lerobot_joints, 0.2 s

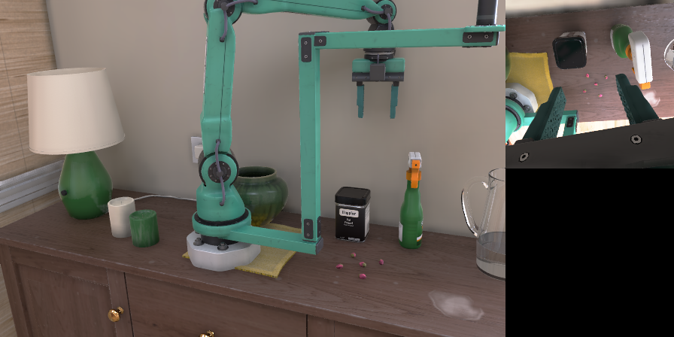R joints 56 1 98 81 -65, 205 -310 1115, 0 1 -100, 15 -99 -1, 60. Camera -885 -524 1332, 86 42 -30, 43 -90 -5
{"j1.pos": 56.5, "j2.pos": 0.6, "j3.pos": 98.4, "j4.pos": 81.4, "j5.pos": -64.9, "grip.pos": 54}

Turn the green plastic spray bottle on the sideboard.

{"j1.pos": 61.2, "j2.pos": 9.6, "j3.pos": 93.3, "j4.pos": 77.1, "j5.pos": -70.6, "grip.pos": 54}
